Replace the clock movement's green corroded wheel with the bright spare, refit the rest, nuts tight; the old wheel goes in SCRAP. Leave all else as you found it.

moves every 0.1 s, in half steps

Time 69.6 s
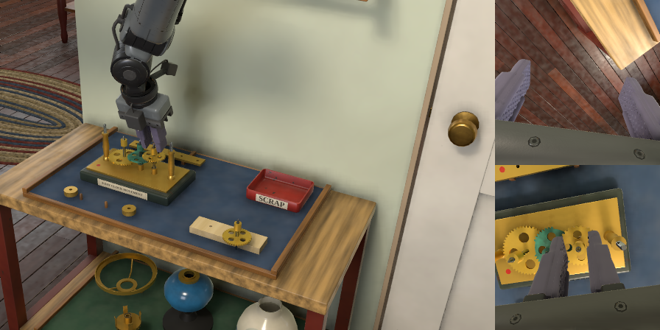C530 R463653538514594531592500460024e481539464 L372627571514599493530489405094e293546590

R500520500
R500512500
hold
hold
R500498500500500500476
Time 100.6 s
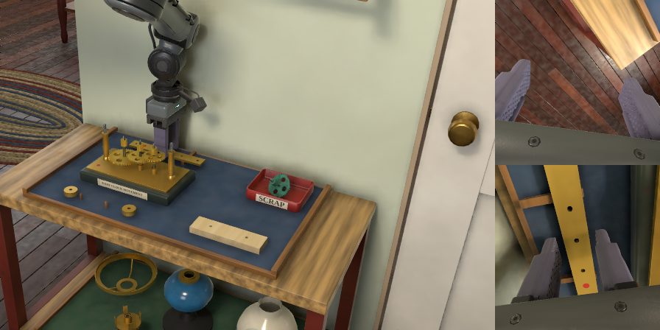C530 R466673568500600499460499408038e460564507 L372627571514599493530489405094e293546590

R500514500
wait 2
R500500500500500500462
hold
R500500500
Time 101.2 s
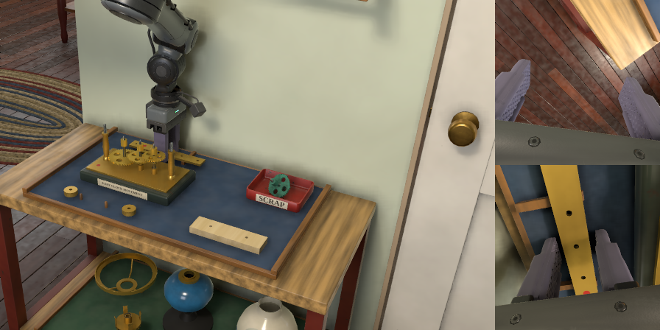C530 R466675568501600500460500408038e459565507 L372627571514599493530489405094e293546590

hold
hold
hold
R500498500
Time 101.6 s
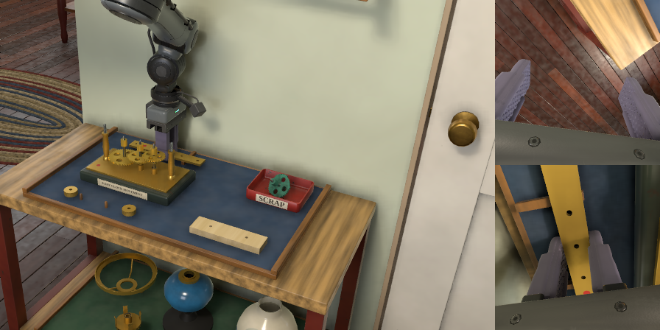C530 R466675568501600500460500408026e459565507 L372627571514599493530489405094e293546590

R500484500
R500466497504500499500
R499452488512500493500
R493442475519500485500
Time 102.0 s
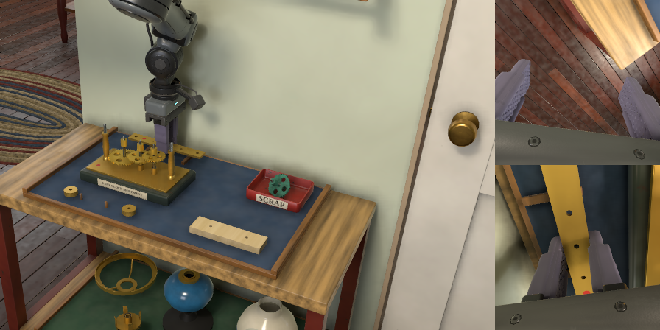C530 R465669567503600504460505408026e465562500 L372627571514599493530489405094e293546590

R486436463523500485500
R479432453523500485500
R473432442515500491500
R468436436503500500500
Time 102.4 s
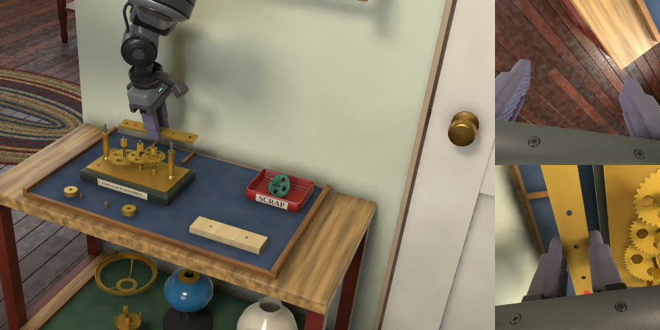C530 R461654557514597519461523411026e475554480 L372627571514599493530489405094e293546590

R467448434487500510500
R466462436473500518500
R471480446472500519500
R482500466479500516500
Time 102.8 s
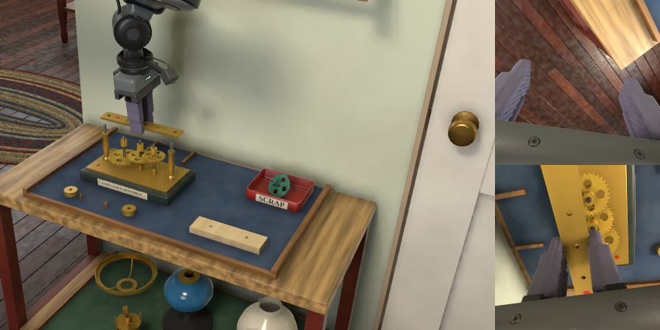C530 R455646543505600506459507409026e477549476 L372627571514599493530489405094e293546590

R489510483487500510500
hold
hold
hold
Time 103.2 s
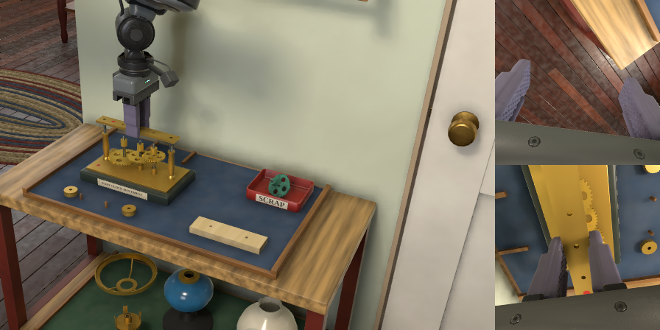C530 R453647541500600500459500409026e477550477 L372627571514599493530489405094e293546590

hold
R500504500
R500508500
R502510499
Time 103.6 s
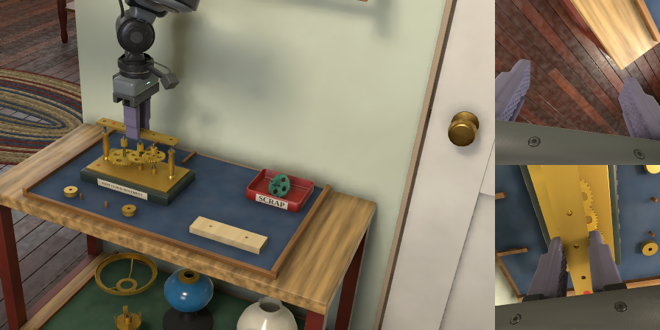C530 R453649541500600500459500409026e477551478 L372627571514599493530489405094e293546590

R502508499
R500508500
R501510502
R501510502
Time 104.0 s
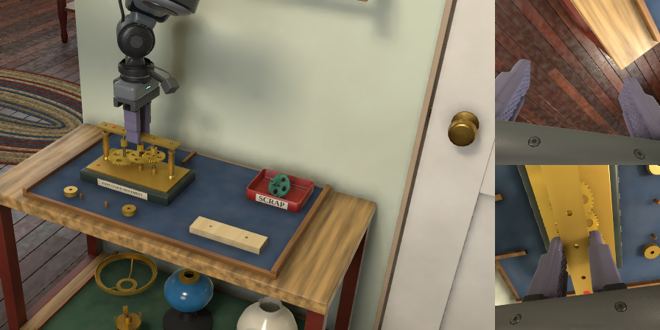C530 R454651541500600500459500409026e476552478 L372627571514599493530489405094e293546590

R500508500
R500508500
R500508500
R500508500
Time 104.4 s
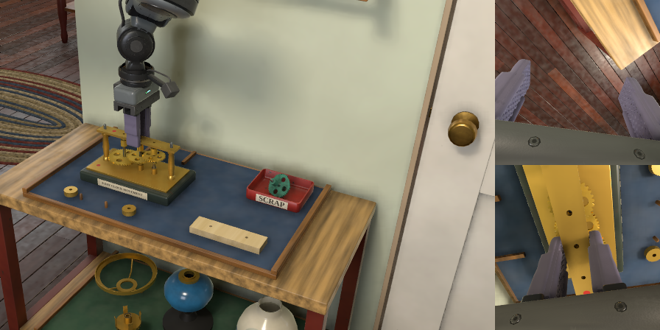C530 R454653541500600500459500409026e476553478 L372627571514599493530489405094e293546590

R500508500
hold
hold
R500502500500500500514
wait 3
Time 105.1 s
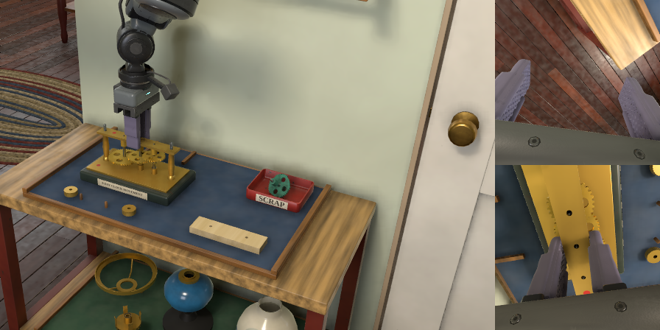C530 R454654541500600500459500409028e476553478 L372627571514599493530489405094e293546590

hold
hold
R500496500500498500500
R497482500503492498500
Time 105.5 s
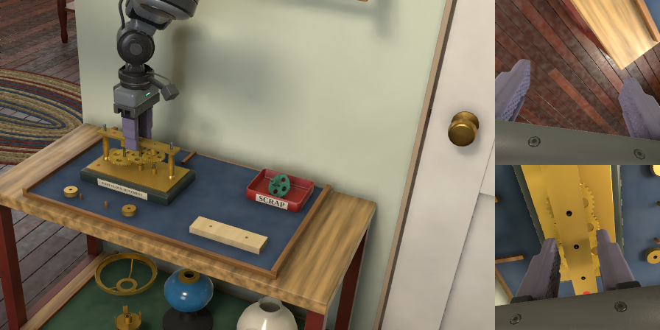C530 R454654541500600500460500409040e476553478 L372627571514599493530489405094e293546590

R493468498506482495500
R482472493514458489500
R471484489519434483500
R461496482517416477500
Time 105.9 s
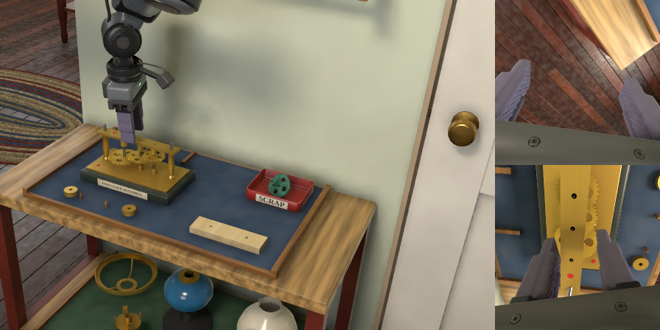C530 R450648540507599511490512401040e478550472 L372627571514599493530489405094e293546590

R457502480514406472500
R456508479505402471500
R453512475498402471500
R450518475490400475500e498506507
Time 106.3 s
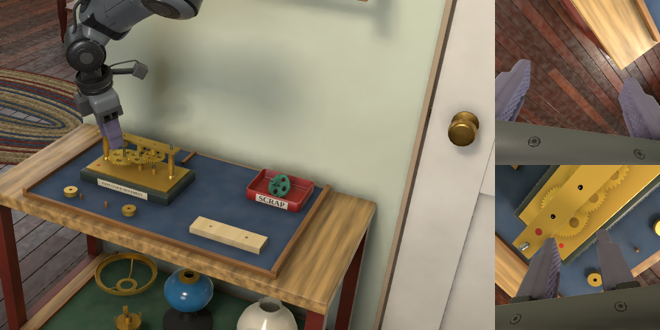C530 R440650535515596524560510421040e478550468 L372627571514599493530489405094e293546590

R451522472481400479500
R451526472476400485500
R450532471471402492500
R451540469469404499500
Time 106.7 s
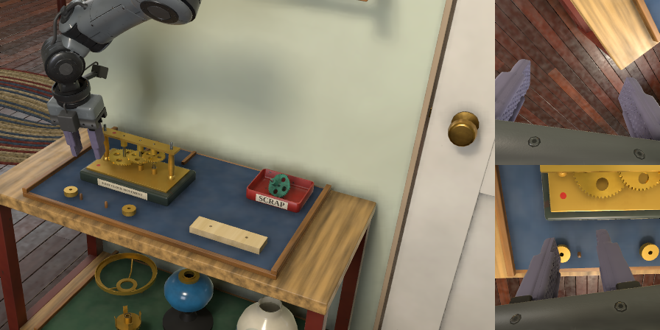C530 R429656529510598517598493484040e476553474 L372627571514599493530489405094e293546590

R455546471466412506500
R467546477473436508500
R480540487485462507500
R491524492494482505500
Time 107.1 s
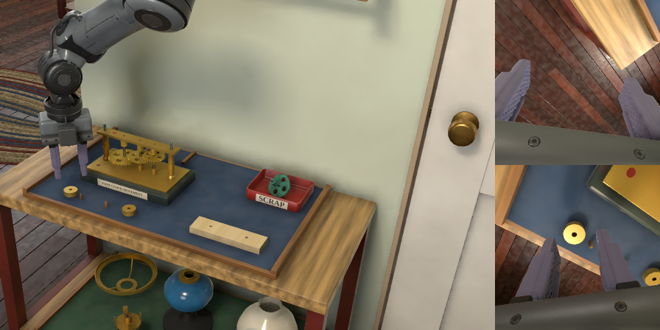C530 R422665524501600501594499534040e473559482 L372627571514599493530489405094e293546590

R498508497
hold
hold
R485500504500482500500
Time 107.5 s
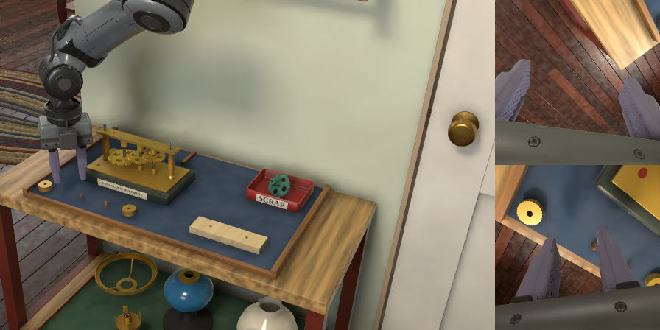C530 R421666523500600500593500536040e472559482 L372627571514599493530489405094e293546590

R470500508500462500500
R457500513500448500500e485510542
R454500513499442498500
R463498511500452500500
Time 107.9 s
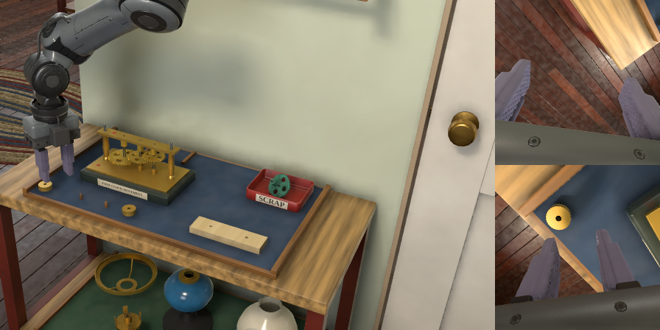C530 R413666526500600500574500567040e469562490 L372628571514599493530489405094e293546590

R475500507500466500500
R490500503500482500500
hold
R500500500
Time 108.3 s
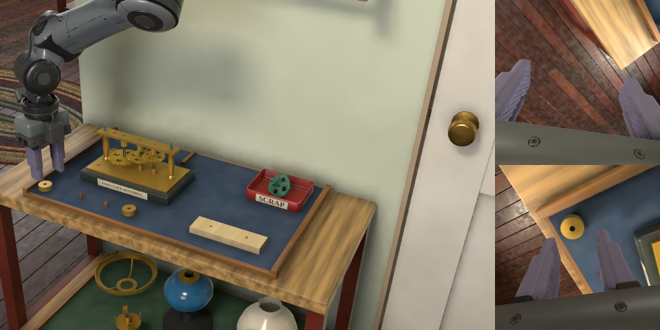C530 R410666527500600500562500578040e468563493 L372627571514599493530489405094e293546590

hold
R499500498501500504500
R494504499510494520500
R492506499521486537500
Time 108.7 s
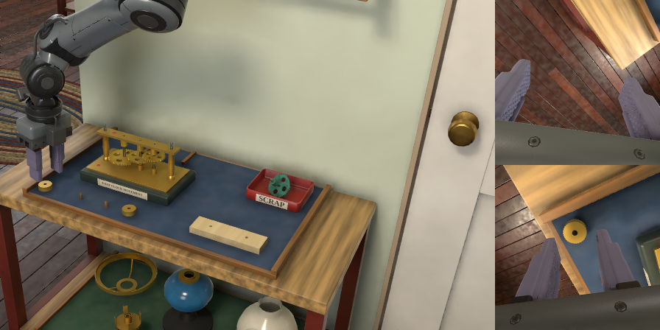C530 R409667527490599505560502580040e470561489 L372627571514599493530489405094e293546590

R493506498531480550500
R492506503536480553500
R496510505530486540500
R498518504519492521500
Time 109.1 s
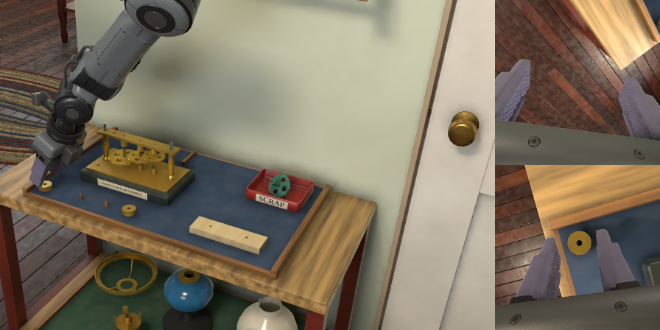C530 R408669527459588522549501587040e475556472 L372627570514599493530489405094e293546590

R497526502509498508500
R498530501504500505500
R500520500501500502500
hold
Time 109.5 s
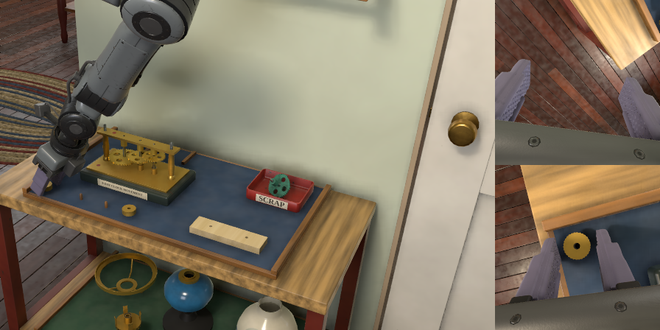C530 R407674527456587524548500588040e474559472 L372627571514599493530489405094e293546590

hold
R500500500500500500460
hold
hold
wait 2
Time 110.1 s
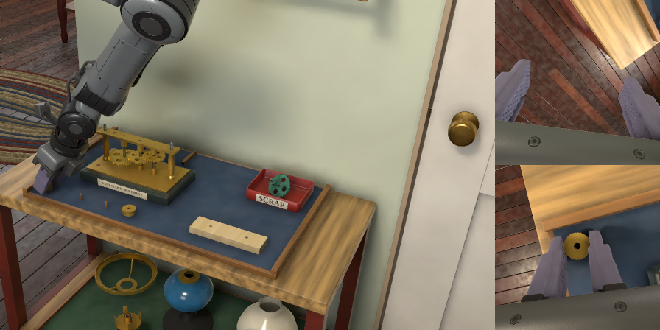C530 R407674527456587524548500588026e474559472 L372627571514599493530489405094e293546590

hold
R502496499
R504478502499506498500
R512456509495518496500
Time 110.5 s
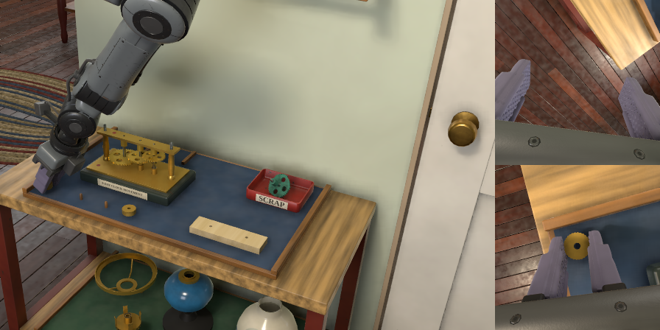C530 R408672527457587525550500587025e474558471 L372627571514599493530489405094e293546590

R531438524488546491500
R546426540486572488500
R554426547489586489500
R558432549493592490500e509474498
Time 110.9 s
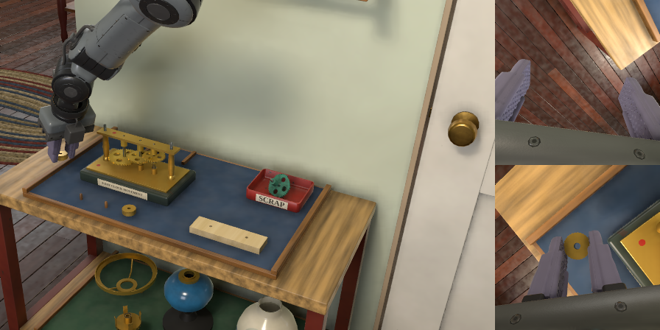C530 R415659533474591531579502561025e477551467 L372627571514599493530489405094e293546590

R559436548500594493500e506480505
R559442548508594494500
R555454546515588496500
R548468539517578499500
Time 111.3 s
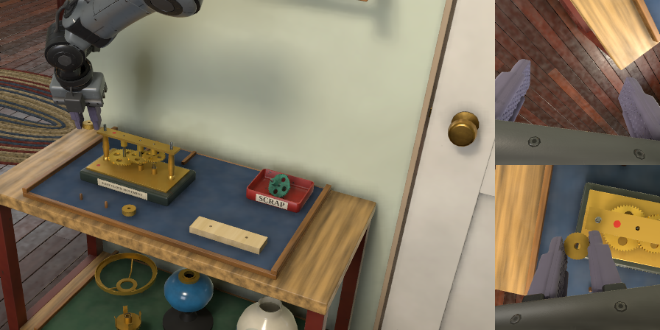C530 R430644545508590542599497487025e478549468 L372627571514599493530489405094e293546590

R535488529516558501500
R521506517510534500500
R510510507504516499500
hold
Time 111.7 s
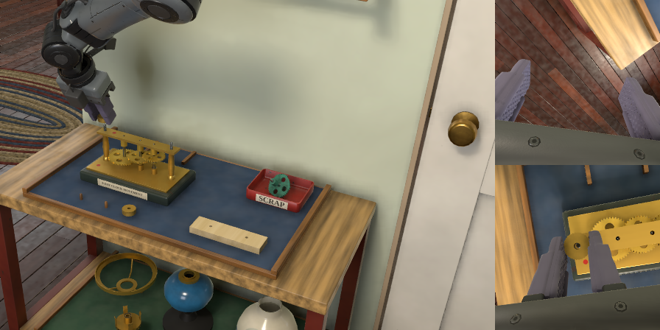C530 R435644549521587545591500458025e477551470 L372627571514599493530489405094e293546590

hold
hold
R498502501
R498506501
R498510501
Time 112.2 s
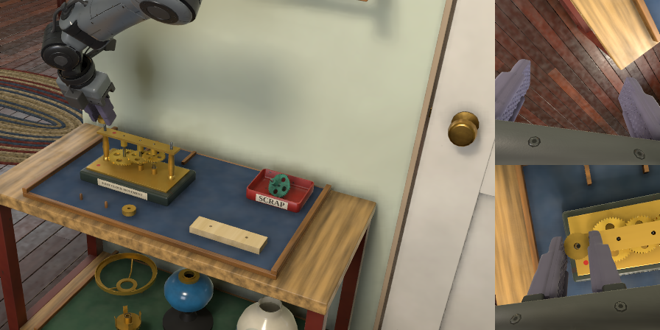C530 R435645549521587545591500458025e477552470 L372627571514599493530489405094e293546590

R500510500
R502510499
R499510498
R499510498
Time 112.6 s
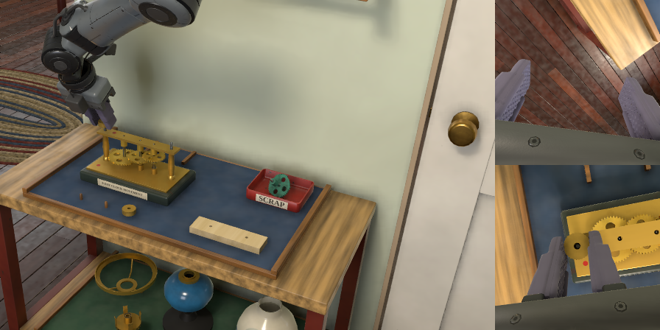C530 R435647549521587545591499458025e477553470 L372627571514599493530489405094e293546590

R500510500
R500508500
hold
hold
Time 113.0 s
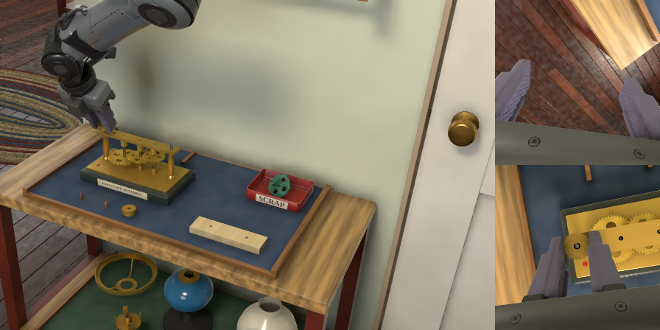C530 R435648549521587545591499458025e476553470 L372627571514599493530489405094e293546590

R498500501501500502511
hold
hold
R500500500500500500500
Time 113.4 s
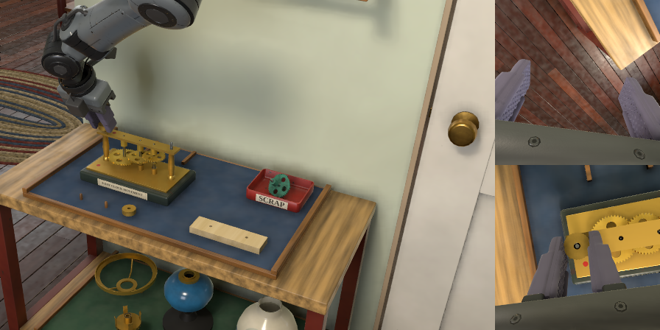C530 R435648549521587545591500458032e476553470 L372627571514599493530489405094e293546590

hold
R500502500
R500498500499498498500
R500484500495488496500
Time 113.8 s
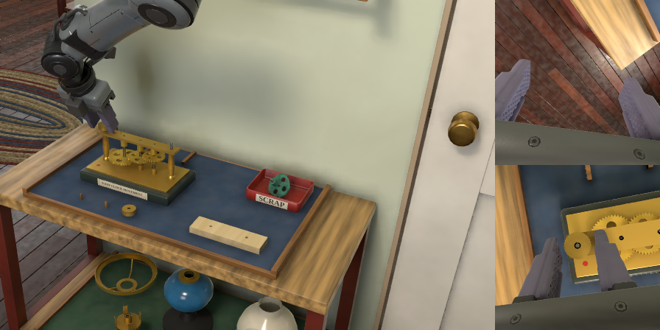C530 R435648549521587545592499460036e476553470 L372627571514599493530489405094e293546590

R498470501487474493500
R500472500473452485500
R501480502464430480500
R501490502460414480500e498484557
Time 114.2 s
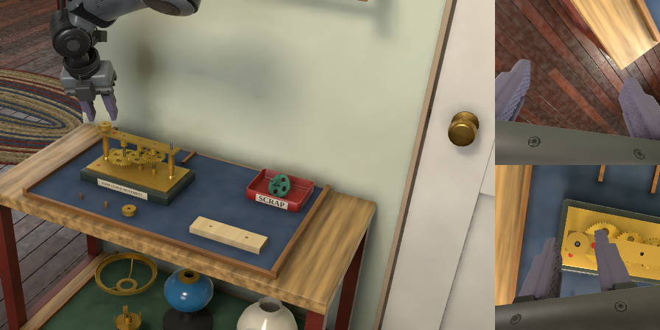C530 R435643549515593534599484502036e477551475 L372627571514599493530489405094e293546590

R500498500458406485500
R502502499459404489500
R500508500462404494500
R500514500466410498500
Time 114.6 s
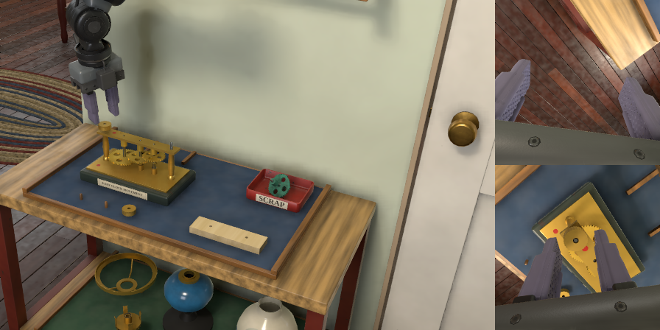C530 R435644549505599512569488571036e476548487 L372627571514599493530489405094e293546590

R499520498471418502500
R500526500481442505500
R500530500490468503500
R500520497
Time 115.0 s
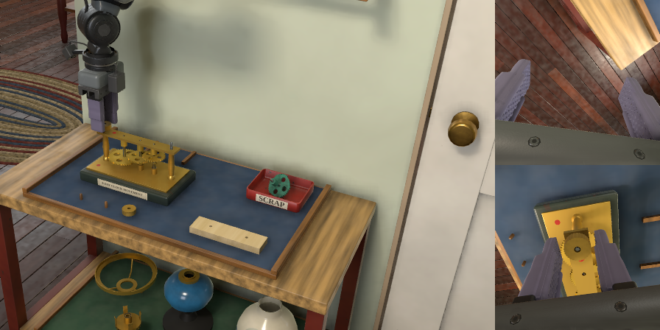C530 R435649549500600500540500592036e473550494 L372627571514599493530489405094e293546590

hold
R501500502500500500500
hold
hold
R500500500500500500464
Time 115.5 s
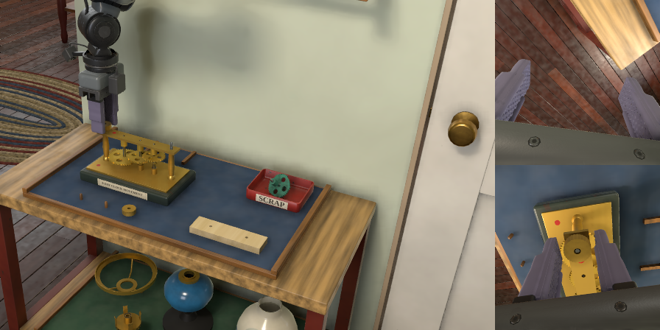C530 R435650549500600500538500592036e473550495 L372627571514599493530489405094e293546590

hold
hold
hold
hold
hold
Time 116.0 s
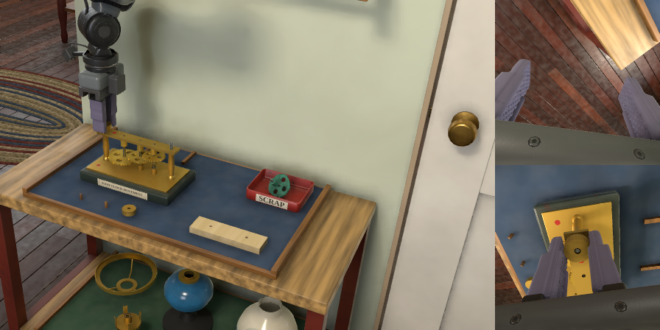C530 R435650549500600500538500592025e473550495 L372627571514599493530489405094e293546590

R500500500500508500500
R500500500500550500500
R500502500500594500500
R500502500500614500500
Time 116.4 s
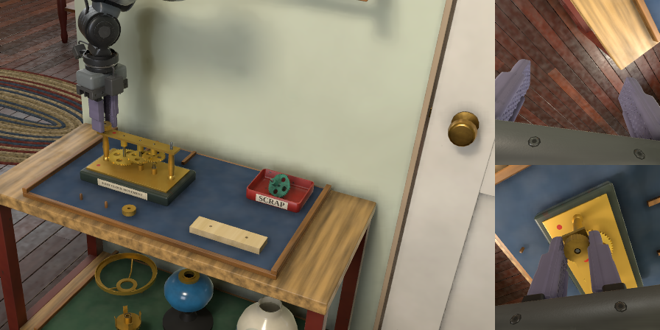C530 R435650549500600500569500573025e473552494 L372627571514599493530489405094e293546590

R500502500500618500500
R500502500500620500500
R500502500500620500500e498508494
R500502500500618500500
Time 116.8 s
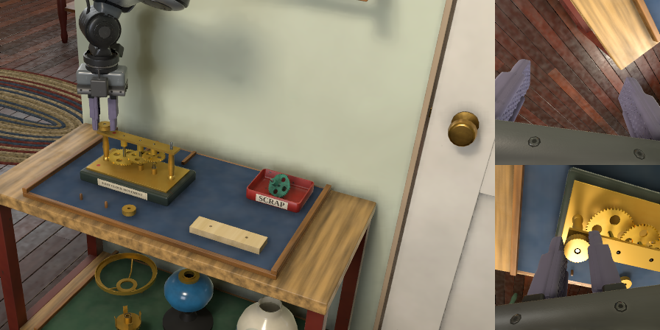C530 R435650549500600500600500491025e472554492 L372627571514599493530489405094e293545590

R500502500500618500500
R499502498500620500500
R499502498500620500500
R499502498500618500500e500498503
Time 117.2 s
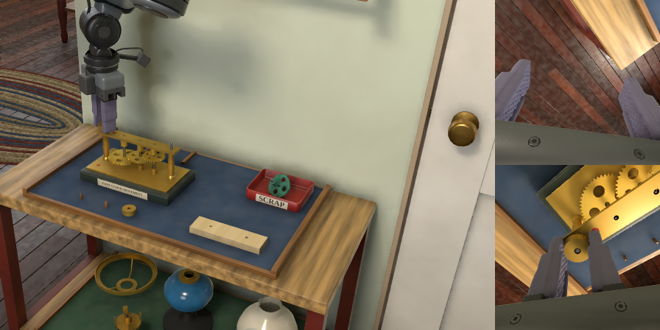C530 R435650549500600500555500416025e471557490 L372627571514599493530489405094e293545590

R497502500500618500500
R498502501500618500500
R498502501500618500500e501498504
R498502501500620500500
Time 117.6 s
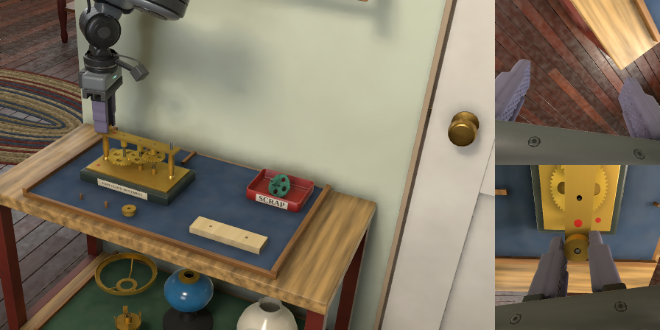C530 R435650549500600500470500405025e472557491 L372628571514599493530489405094e293546590

R498502501500620500500
R498502501500618500500e500498503
R498502501500618500500
R498502501500618500500e498502501
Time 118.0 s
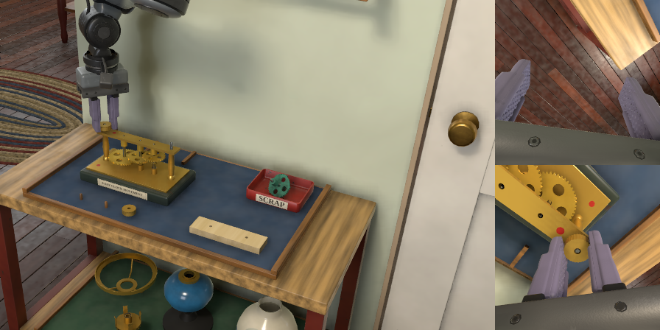C530 R435650549500600500411500454025e472557490 L372627571514599493530489405094e293546590

R498502501500620500500e501496504
R498502501500620500500
R498502501500612500500e497504500
R498502501500568500500
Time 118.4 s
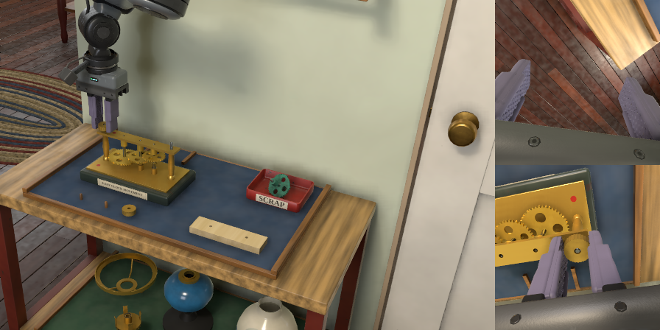C530 R435650549500600500413500550025e471557491 L372627571514599493530489405094e293546590

R500502500500524500500
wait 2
R500502500500498500510
R500502500500498500509
hold
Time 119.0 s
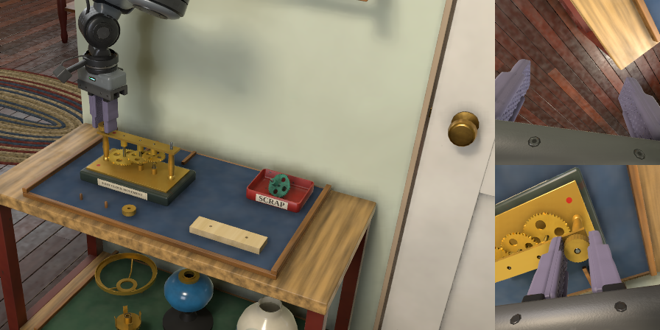C530 R435650549500600500419500559025e471557490 L372627571514599493530489405094e293545590

hold
hold
R500500500
R500500500500492500500
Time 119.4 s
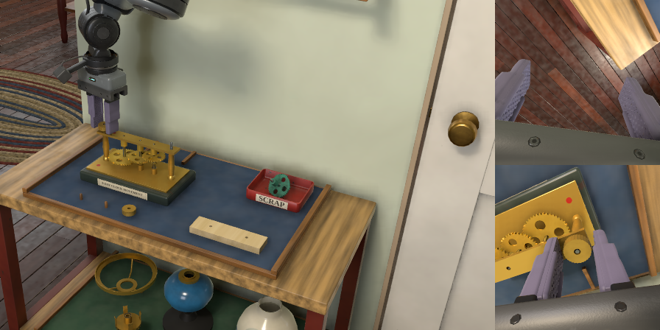C530 R435650549500600500419500558034e471557491 L372627571514599493530489405094e293545590

R500500500500450500500
R500500500500406500500
R500498500500386500500
R501498502500382500500
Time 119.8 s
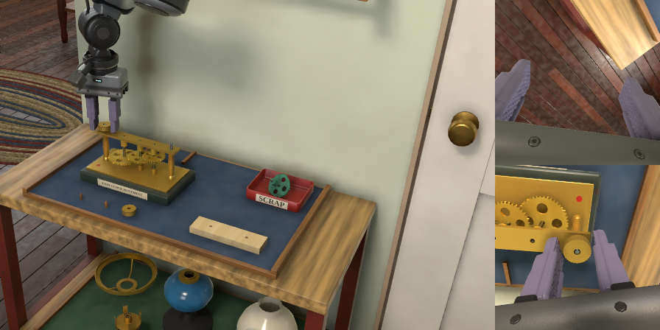C530 R435650549500600500400500504034e472556491 L372627571514599493530489405094e293545590

R500500500500380500500
R500500500500380500500e504482512
R500500500500382500500
R501498502500382500500
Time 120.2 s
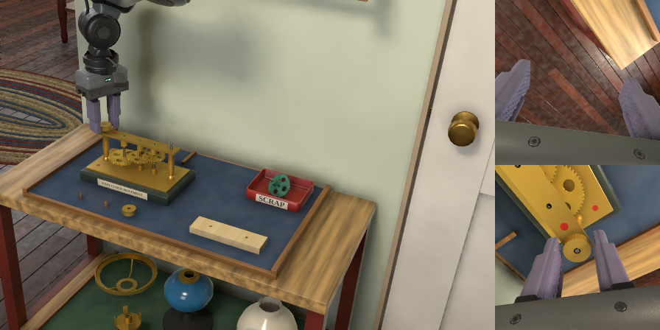C530 R435650549500600500435500424034e473552493 L372627571514599493530489405094e293546590

R500500500500380500500
R500500500500380500500
R500500500500382500500e503482510
R500500500500382500500
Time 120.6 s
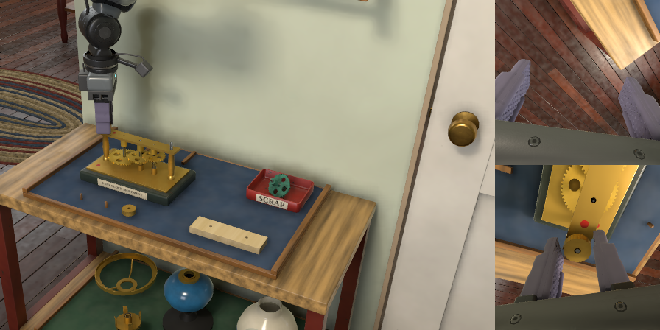C530 R435650549500600500519500402034e473549495 L372627571514599493530489405094e293545590

R500500500500382500500
R500500500500380500500
R500500500500382500500
R500500500500382500500e501482512
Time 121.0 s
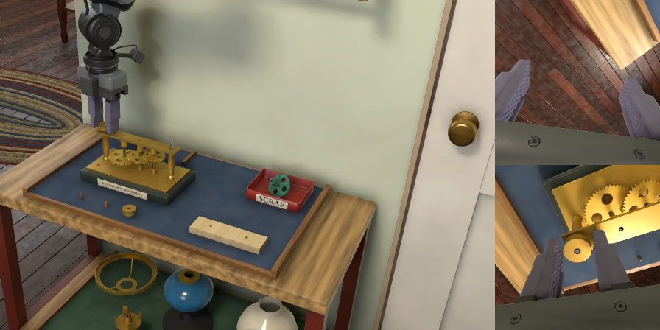C530 R435650549500600500589500454034e474547497 L372627571514599493530489405094e293545590

R500500500500380500500
R500498500500382500500
R500500500500382500500
R500500500500382500500
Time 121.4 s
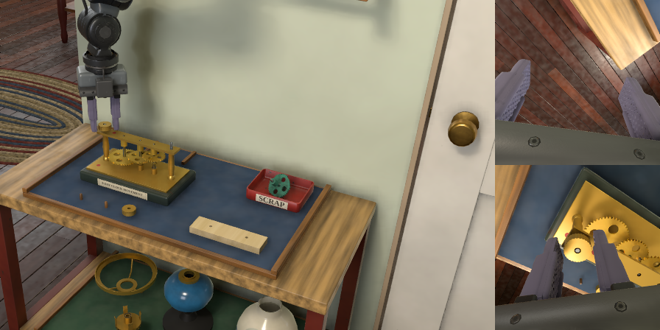C530 R435650549500600500591500541034e474543499 L372627571514599493530489405094e293545590

R500500500501382502500e500480513
R500500500500388500500
R500500500500430500500
R500500500
